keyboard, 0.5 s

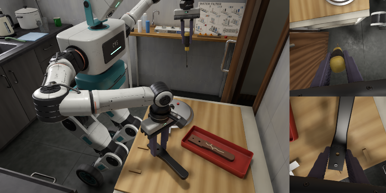R 37 601 477, -1 100 0, -79 -1 -61, 39. L 224 392 1044, 8 99 -12, -96 11 26, 29. Base. Camera 686, -2 59 81, 100 3 0

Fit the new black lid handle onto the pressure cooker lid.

R> d36 f1 w95 k1 e31 x10 L> x28
